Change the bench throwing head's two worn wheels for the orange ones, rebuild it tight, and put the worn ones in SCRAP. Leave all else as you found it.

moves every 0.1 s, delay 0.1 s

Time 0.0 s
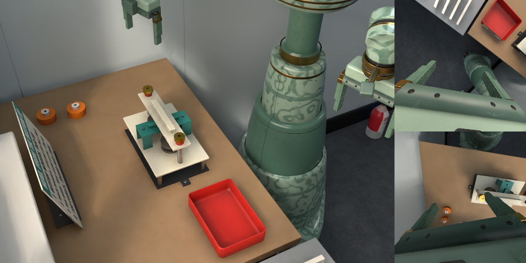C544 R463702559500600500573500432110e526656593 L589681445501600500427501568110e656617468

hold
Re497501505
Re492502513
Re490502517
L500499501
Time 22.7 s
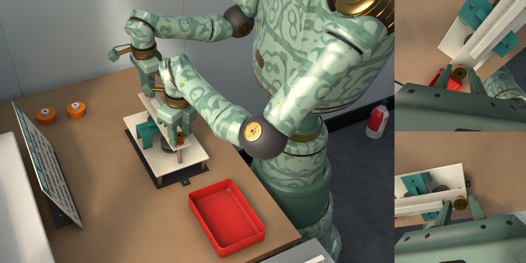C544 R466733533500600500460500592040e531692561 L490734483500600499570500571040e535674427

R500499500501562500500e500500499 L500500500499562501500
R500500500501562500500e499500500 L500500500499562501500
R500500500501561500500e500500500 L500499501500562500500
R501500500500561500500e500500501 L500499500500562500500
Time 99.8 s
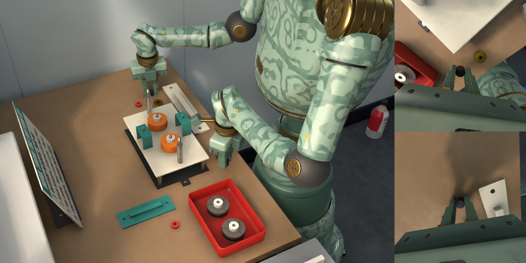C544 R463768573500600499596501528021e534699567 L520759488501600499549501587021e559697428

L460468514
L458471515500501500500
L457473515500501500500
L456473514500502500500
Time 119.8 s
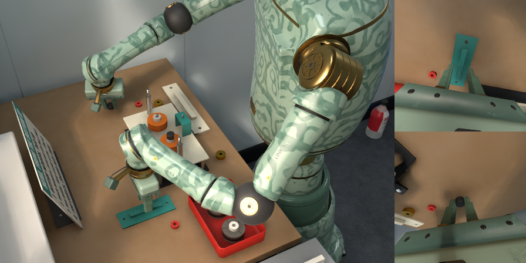C544 R433764553499594535400502494021e488700580 L469761451500600499457501590034e532716418

hold
R501500499500500500500
hold
R501500500500498500500
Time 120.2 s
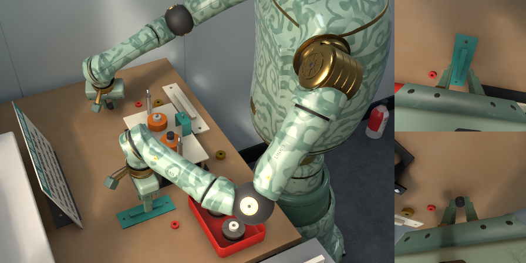C544 R433764553499593536400501494021e489702579 L469760451500600499457501590034e532716418

R501503500498492501500
R500505500497488502500
R500505501498489502500
R500504501499493502500
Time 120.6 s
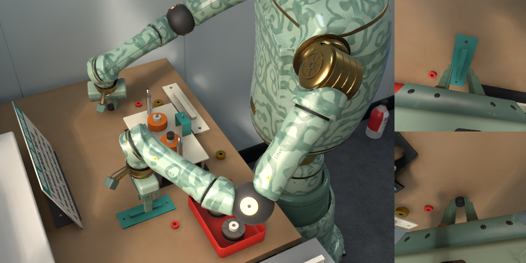C544 R433766553493594533402499482021e490703582 L469760451500600499457501590034e532716418

R501504501500496501500
R501504500500497500500
hold
R500501499500500500517
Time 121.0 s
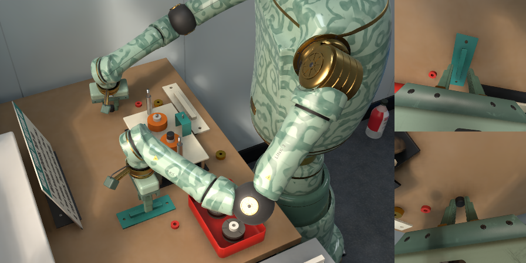C544 R433767553490594533403498476021e491704584 L469760451500600499457501590034e532716418

hold
R500501500
hold
R501499501499499499500
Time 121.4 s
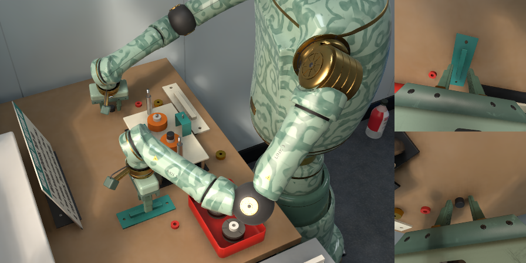C544 R433767553490594533403498476038e491704584 L469760451500600499457501590034e532716418

R500498500496495497500
R500497500492489495500
R500498501486480491500
R501500501481474489500
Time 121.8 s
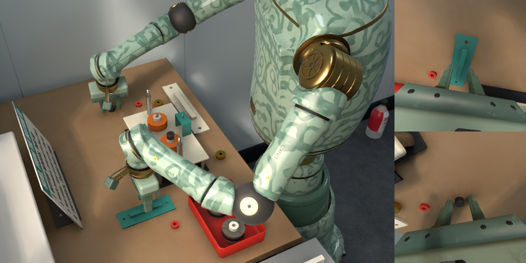C544 R433767553492597524406501465038e491704587 L469760451500600499457501590034e532716418

R500500501483477492500
R500500500488484495500
R501500500494492497500
hold
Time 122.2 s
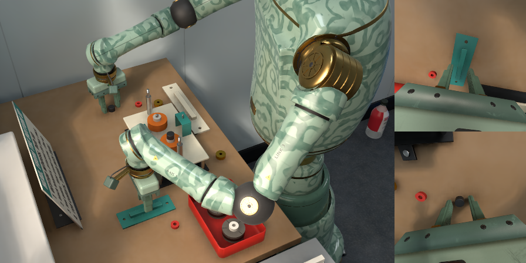C544 R433767553500600502421501439038e492704593 L469760451500600499457501590034e532716418

hold
hold
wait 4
R501501501499500501500
R502503501499500501462
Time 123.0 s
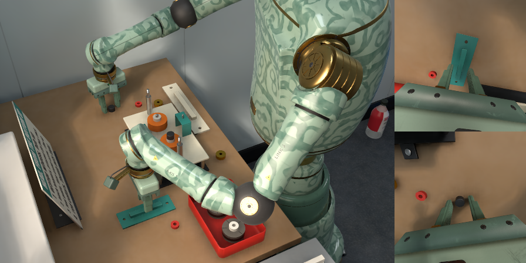C544 R433767553500600501421501439038e492704594 L469760451500600499457501590034e532716418

R501503501
hold
hold
hold
hold
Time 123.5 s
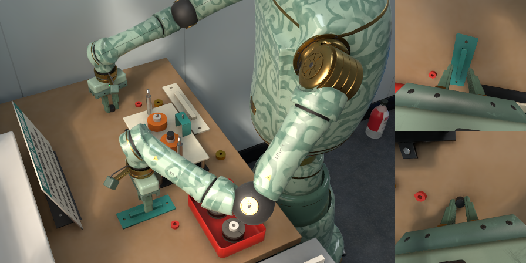C544 R433768554500600500421500439021e493705594 L469760451500600499457501590034e532716418

R501499500
R501497500e501497500 L500500500e501498502
R500493500e502494499 Le502496504
R500490500e502491497 L501500500e503493505
R501488500e503489497 L501501500e504492506
R500485500e504486497 Le504489507
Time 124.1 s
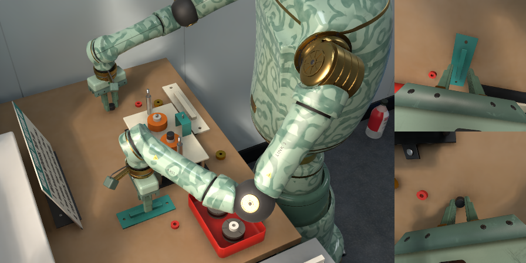C544 R433766554500600500421500439021e493702594 L469761451501600499457501590034e533714419

R500483500e504483496 Le504487507
R501481500e504481495 Le505485508
R501480500e504480495 Le505483509
R501479500e504479495 Le504482508
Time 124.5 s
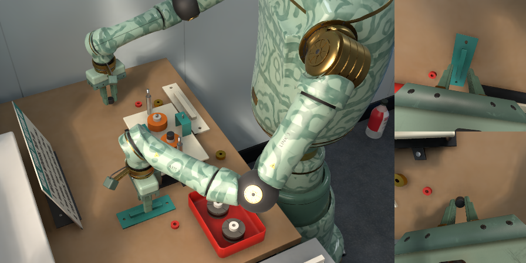C544 R433759554500600500421500439021e494695592 L469761451501600499457501590034e534709422

R500478500e504479495 Le503482508
R500478500e504479495 Le503482508
R501478500e504479495 Le502482508
R501479500e504480495 L500499500e501481509
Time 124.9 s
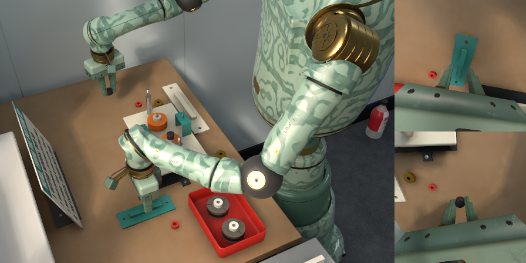C544 R433749554500600500421500439021e496686589 L469761451501600499457501590034e536701426

R500480500e504480494 Le501481509
R500482500e503480494 L500499500e500481508
R500484501e503483495 Le500483507
R501486500e503486496 Le500485506
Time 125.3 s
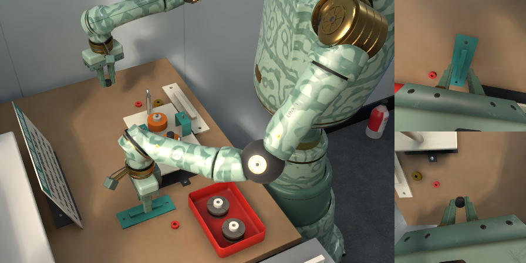C544 R433741554500600500421500439021e497678587 L469761451501600499457501590034e536693429

R501489500e503490496 Le500489505
R500491500e502493496 L500498500
R500494500e502497497
Re502500498
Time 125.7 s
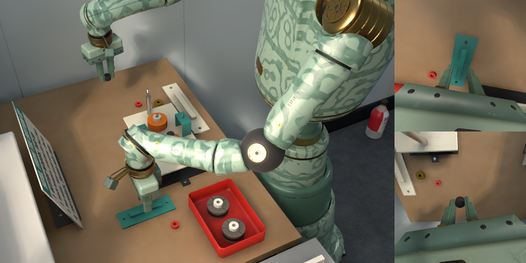C544 R433736554500600500421500439021e498673585 L469761451501600499457501590034e536688432

hold
hold
hold
R513496488500484500500
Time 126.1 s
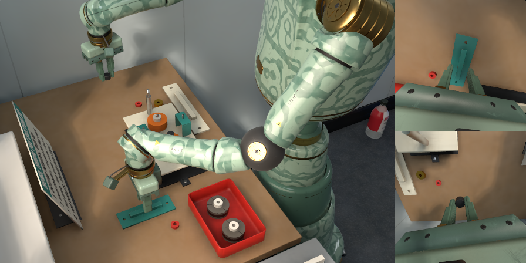C544 R433736554500600500421500439021e498673584 L469760451501600499457501590034e536688432

R527494475499468500500
R537493467500457500500
R541492464500452500500
R542491461500450499500
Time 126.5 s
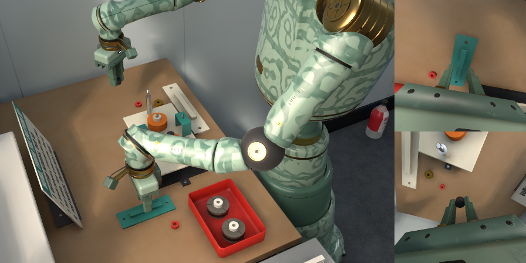C544 R444734543499600500457500410021e502678587 L469760451501600499457501590034e536688432

R543492461500450499500
R543494461500449499500
R542497462500450499500
R536506467500457499500
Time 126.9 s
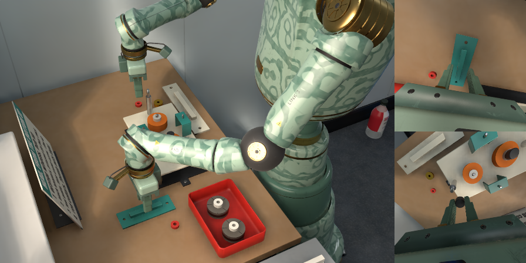C544 R462731527499600500529500404021e506682585 L469760451501600499457501590034e536688432

R528514474500467499500
R516515486500482500500
R506510495499494500500
R501505500499499500500
